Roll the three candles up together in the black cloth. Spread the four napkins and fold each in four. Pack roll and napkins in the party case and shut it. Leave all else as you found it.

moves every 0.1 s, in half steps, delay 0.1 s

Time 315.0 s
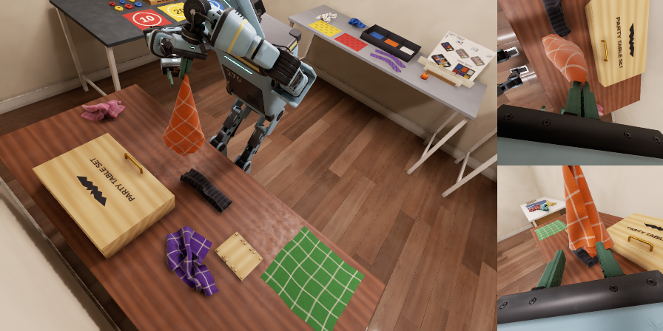C550 R463672494533520408406500466050e412688609 L472640459483597480409477465001e553612456

hold
hold
hold
hold
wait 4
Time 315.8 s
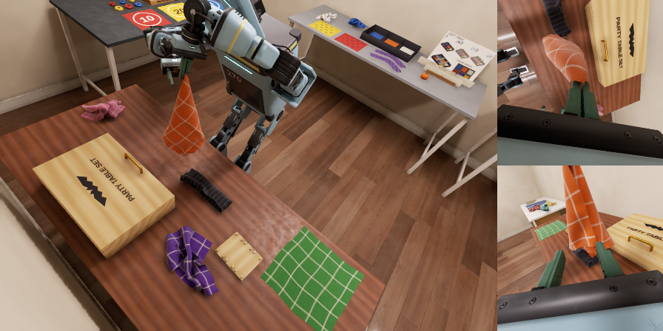C550 R463672494533520408406500466050e412688609 L472640459483597480409477465001e553612456

hold
hold
hold
hold
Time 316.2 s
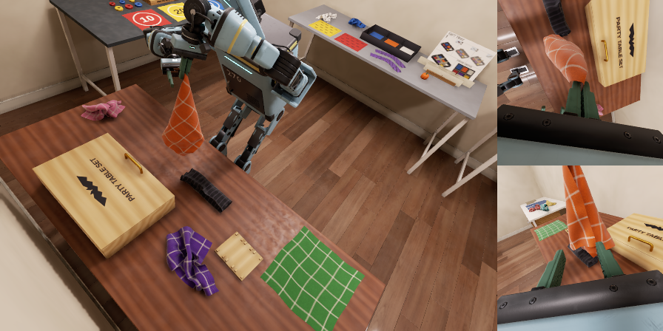C550 R463672494533520408406500466050e412688609 L472640459483597480409477465001e553612456

hold
hold
hold
hold
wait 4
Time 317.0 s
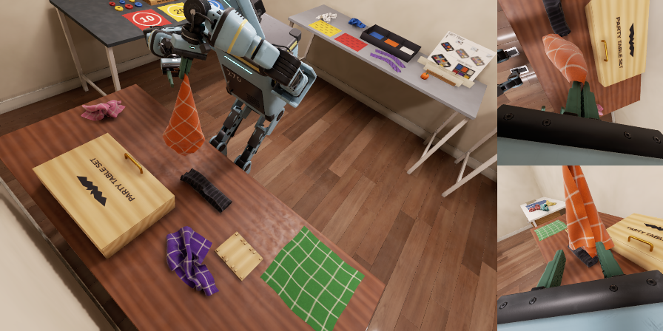C550 R463672494533520408406500466050e412688609 L472640459483597480409477465001e553612456

hold
hold
hold
hold
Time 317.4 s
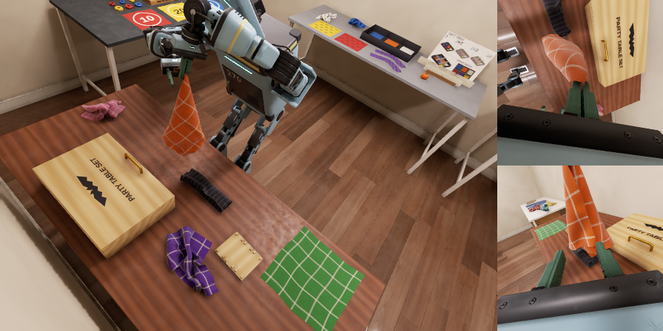C550 R463672494533520408406500466050e412688609 L472640459483597480409477465001e553612456

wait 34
L500500500499500497500
hold
L499500497499500494500
L501500496498498492500
L501500496498498489500
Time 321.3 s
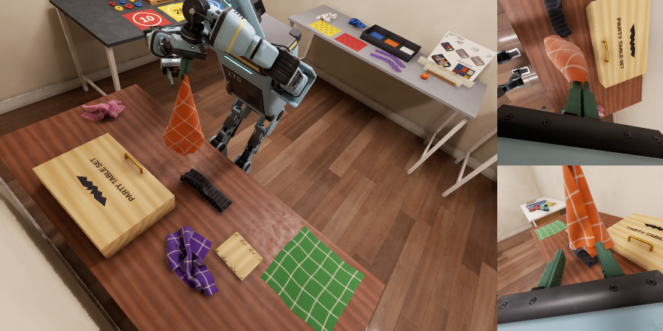C550 R463672494533520408406500466050e412688609 L472640458486597480408480465001e551612458

L502500497498500489500e486492517
L502500497496500488500
L502500494496500488500
L502500494497500486500
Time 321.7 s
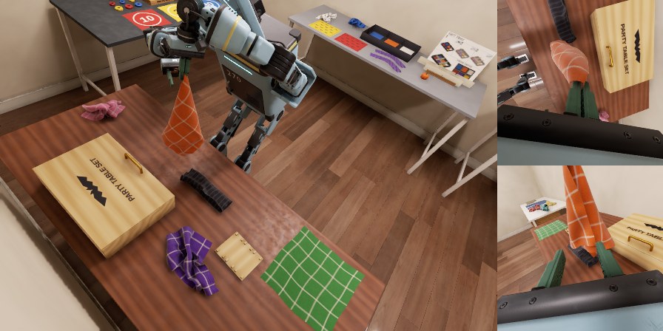C550 R463672494533520408406500466050e412688609 L472640458494597478407486465001e548611460

L502500494497500486500
L501500496496500488500
L501502496496500488500
L501502496497500486500
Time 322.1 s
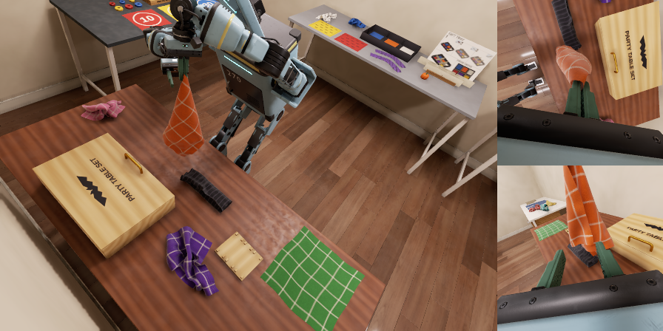C550 R463672494533520408406500466050e412688609 L472640456504597476406496466001e543611465

L500500493497500486500
L502500494497500486500
L501500496496500488500
L501500496498500489500e483494525
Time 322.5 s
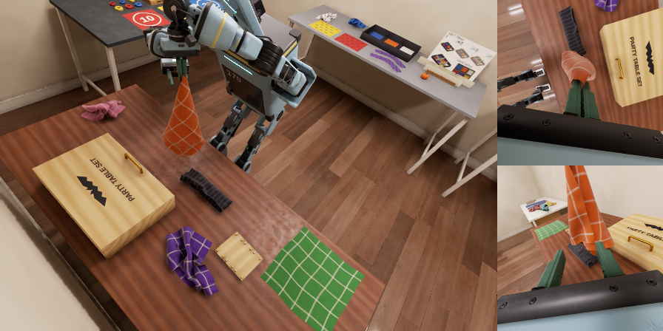C550 R463672494533520408406500466050e412688609 L473641455514595474406505466001e538612468

L501500496499500487500e483488532
R500500500 L501498496497500486500e483490536
L501500496496500488500e480490537
L502500494496500488500e480494537
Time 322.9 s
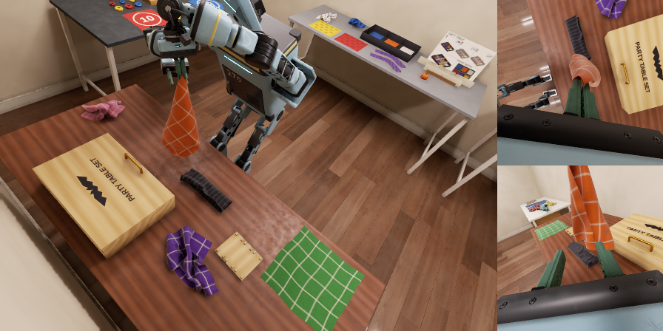C550 R463672494533520408406500466050e412688609 L473641454522594473407512465001e535611474

L502498494498500489500e480496537
L501498496498500492500
L499498497497500493500e485500522
Le493498514
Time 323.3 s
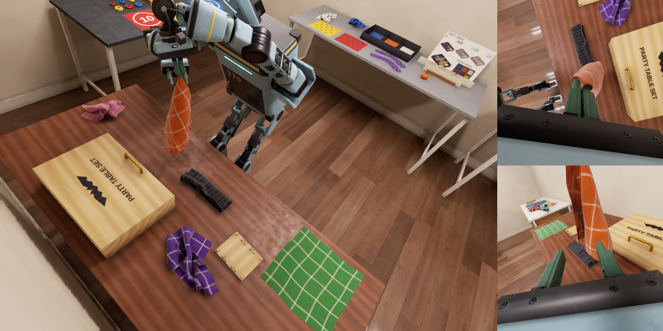C550 R463672494533520408406500466050e412688609 L473640453530591471408519465001e530610482

hold
hold
hold
hold
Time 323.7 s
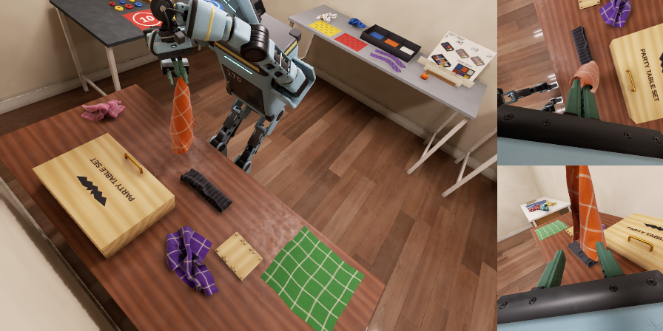C550 R463672494533520408406500466050e412688609 L473640453531590470408520465001e530610482

L502500501501500498500
hold
hold
hold
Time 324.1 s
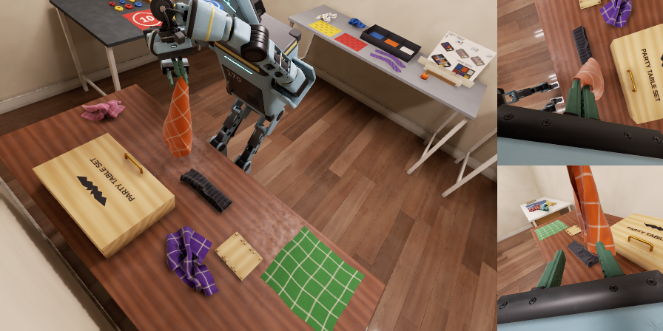C550 R463672494533520408406500466050e412688609 L473640453532590471409521465001e530610482

hold
hold
hold
hold
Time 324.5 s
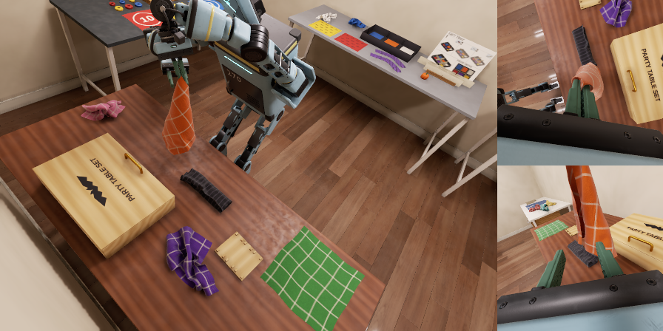C550 R463672494533520408406500466050e412688609 L473640453532590471409521465001e529610482

hold
hold
hold
hold
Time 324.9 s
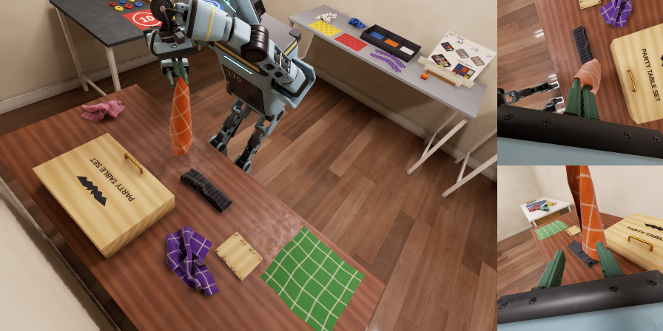C550 R463672494533520408406500466050e412688609 L473640453532590471409521465001e529610482

hold
hold
hold
hold
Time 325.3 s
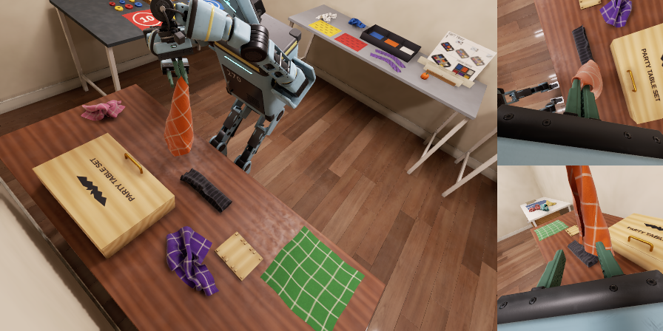C550 R463672494533520408406500466050e412688609 L473640453532590471409521465001e529610482

hold
hold
hold
hold
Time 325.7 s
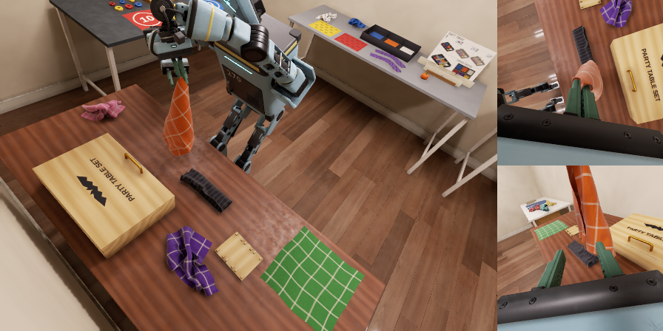C550 R463672494533520408406500466050e412688609 L473640453532590471409521465001e529610482

hold
hold
hold
hold
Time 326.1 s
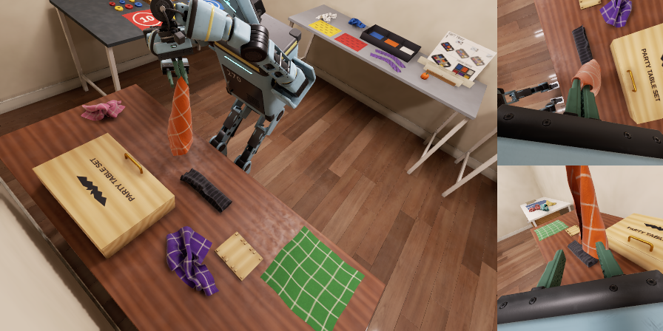C550 R463672494533520408406500466050e412688609 L473640453532590471409521465001e529610482

hold
hold
hold
hold
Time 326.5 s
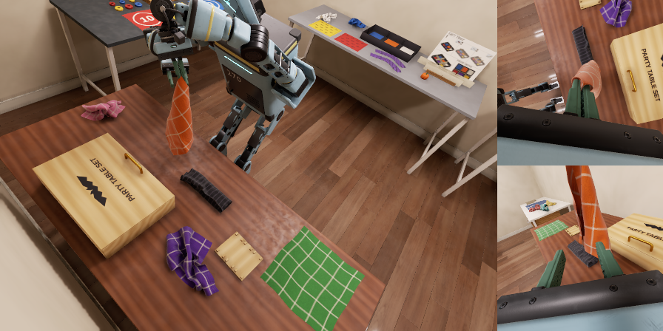C550 R463672494533520408406500466050e412688609 L473640453532590471409521465001e529610482

hold
hold
hold
hold
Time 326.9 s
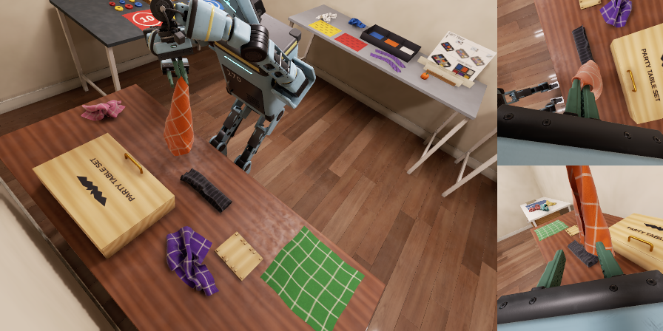C550 R463672494533520408406500466050e412688609 L473640453532590471409521465001e529610482

hold
hold
hold
hold
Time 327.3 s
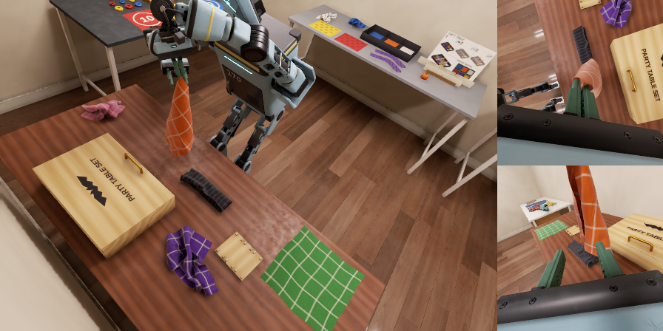C550 R463672494533520408406500466050e412688609 L473640453532590471409521465001e529610482

hold
hold
hold
hold
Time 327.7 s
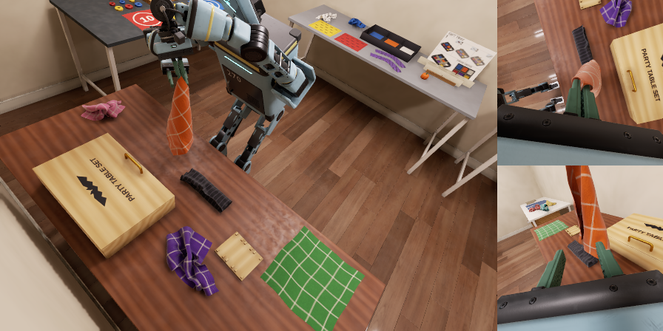C550 R463672494533520408406500466050e412688609 L473640453532590471409521465001e529610482

hold
hold
hold
hold
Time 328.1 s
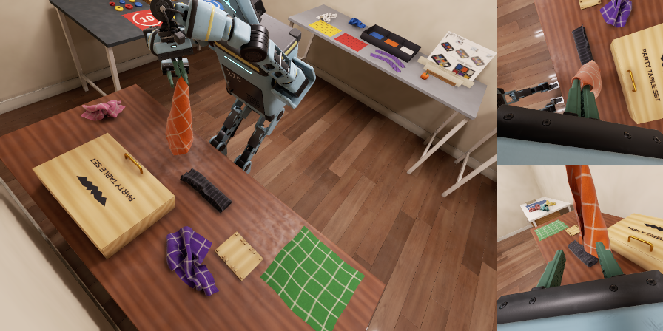C550 R463672494533520408406500466050e412688609 L473640453532590471409521465001e529610482

hold
hold
hold
hold
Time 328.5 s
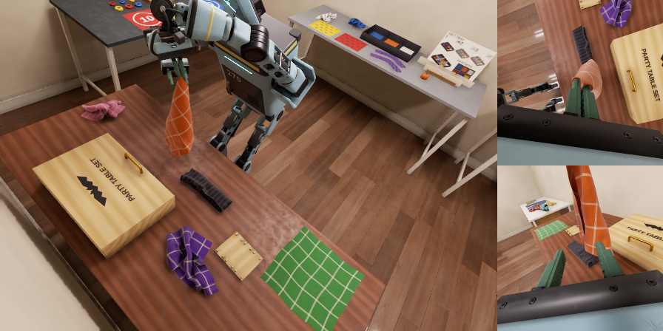C550 R463672494533520408406500466050e412688609 L473640453532590471409521465001e529610482

hold
hold
hold
hold
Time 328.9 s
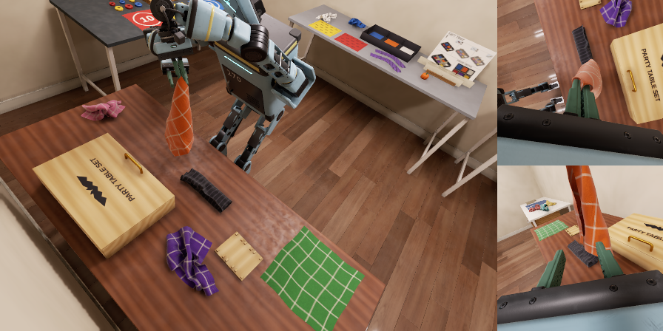C550 R463672494533520408406500466050e412688609 L473640453532590471409521465001e529610482

hold
hold
hold
hold
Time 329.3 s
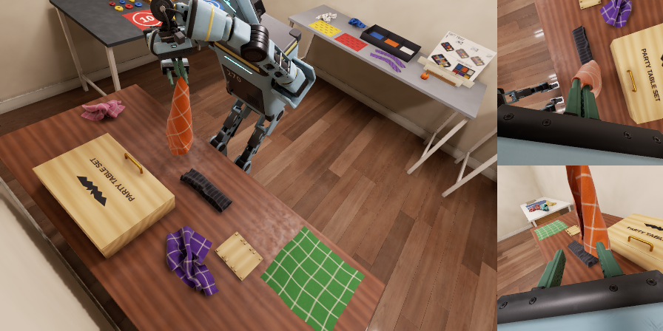C550 R463672494533520408406500466050e412688609 L473640453532590471409521465001e529610482

hold
R502498497500500500480
R504496491
R506492485
R509488480497500501500
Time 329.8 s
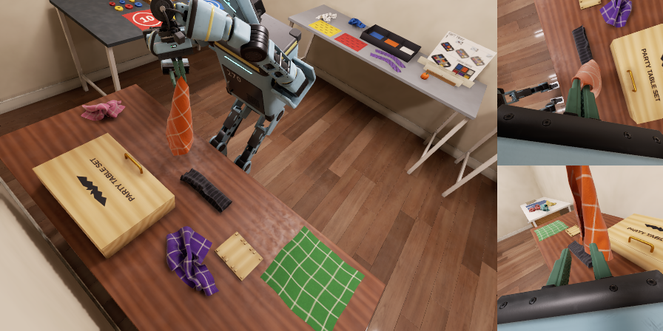C550 R464671492533520408406500466030e412689606 L473640453532590471409521465001e529610482

R511484473
R511482469
R514480466498500499500
R514482466497500498500
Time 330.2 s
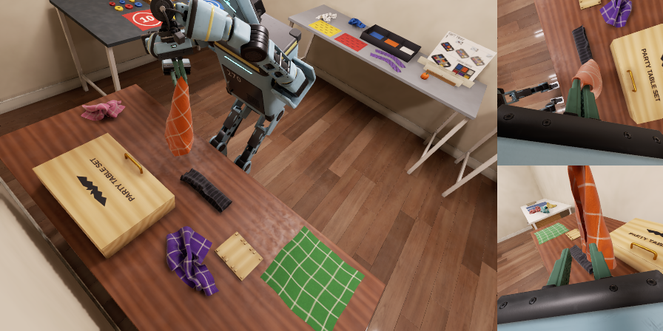C550 R467667485533519407406500466030e412691596 L473640453532590471409521465001e529610482

R515482467
R514480466497500501500
R514480466497500501500
R514480466
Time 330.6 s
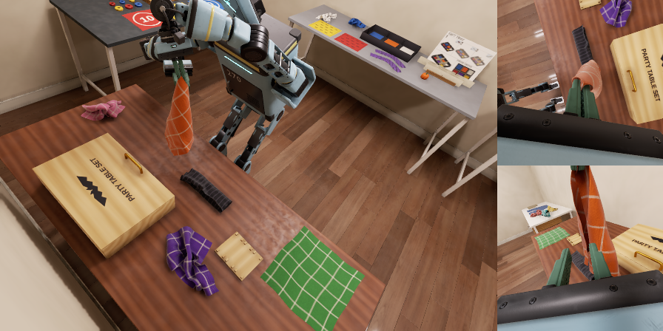C550 R470663478533517407406500466030e413692585 L473640453532590471409521465001e529610482

R514482468497500501500
R514482468496500499500
R512484472
R509486477
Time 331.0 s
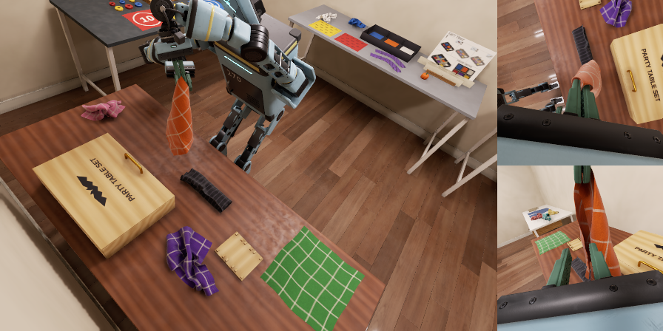C550 R472660472533515407406500466030e415692577 L473640453532590471409521465001e529610482

R506490485
R504494491
hold
R501498498498500499500
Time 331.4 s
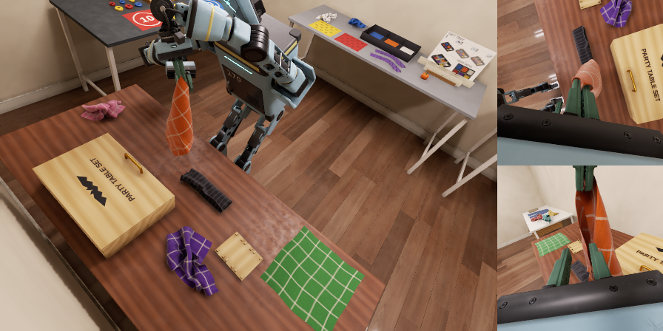C550 R474658469533515407406500466030e416691572 L473640453532590471409521465001e529610482

hold
R500500500
hold
R499500497
R499500494
R501502491
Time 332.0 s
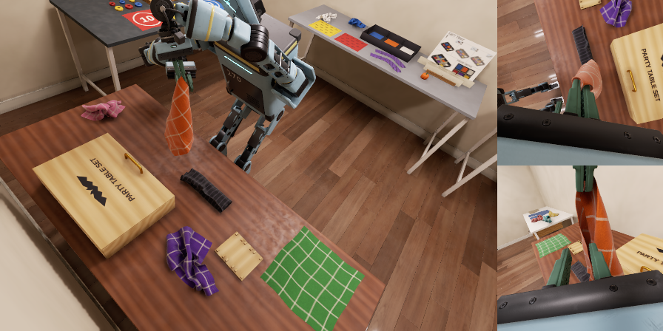C550 R474658468533514407406500466030e416691572 L473640453532590471409521465001e529610482

R502502487
R503502481e503494485
R505500479
R506502477
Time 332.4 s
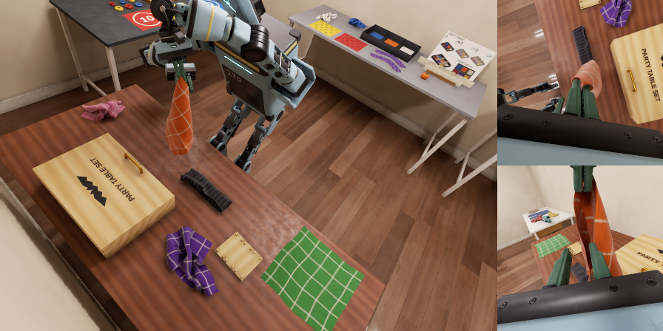C550 R474658465533514407406500466030e417690569 L473640453532590471409521465001e529610482

R506502477
R505500482
R506500485
R505500489
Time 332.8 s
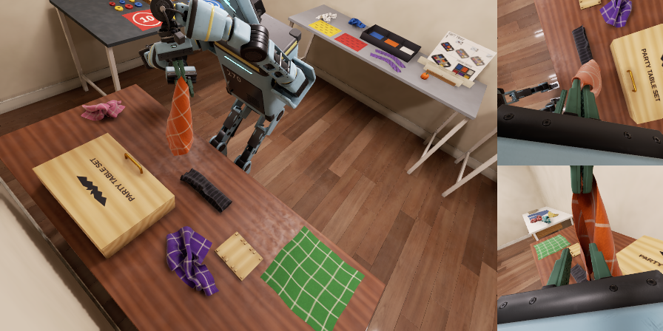C550 R475658461534514407406500466030e418691566 L473640453532590471409521465001e529610482

R502500494
R499500497
hold
hold
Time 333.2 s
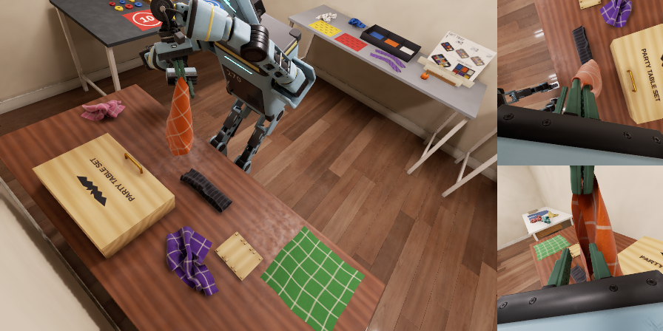C550 R476658459533514407406500466030e419691564 L473640453532590471409521465001e529610482

R501500498
R503500495
R504502491
R505502489
R503502488
